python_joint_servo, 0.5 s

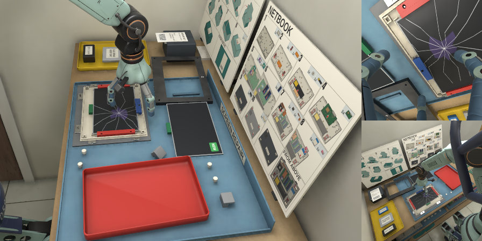R joints -18 14 108 0 41 -98, 430 162 58, 7 9 -99, -43 90 5, 121, tips 0 -69 147, 59 35 146, -59 34 146. Torso joints 149. Base. Camera 297 -645 662, 25 73 -64, 96 -28 6
arm.servo_j([-0.319, 0.251, 1.886, 0.008, 0.724, -1.713])
arm.gripper.move(0.121)
arm.move_thumb(0.000, -0.069, 0.147)
arm.move_index(0.059, 0.035, 0.146)
arm.move_middle(-0.059, 0.034, 0.146)
torso.move(0.149)
base.move(0.000, 0.000, 0.000)

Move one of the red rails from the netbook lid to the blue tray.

arm.servo_j([-0.181, 0.112, 2.155, 0.167, 0.635, -2.466])
arm.gripper.move(0.122)
arm.move_index(0.060, 0.035, 0.146)
arm.move_middle(-0.060, 0.035, 0.146)
